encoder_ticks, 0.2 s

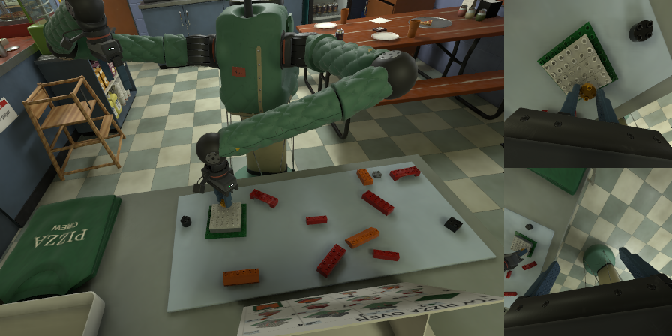R joints 116 64 -84 121 -65 109 -87, 576 -324 385, 0 0 -100, -52 -85 0, 110. L joints 103 29 -109 103 98 -75 37, 755 29 72, 0 0 -100, -55 -84 0, 31. Torso joints 575. Base. Camera 1290 278 715, -72 -20 -66, -20 98 -8
3362,2781,1097,3421,1309,3283,1053,110,3223,2381,810,3217,3167,1190,2473,31,575,0,0,2048

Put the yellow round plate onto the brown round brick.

3362,2782,1097,3421,1309,3283,1053,110,3222,2380,810,3217,3166,1191,2474,21,575,0,0,2048
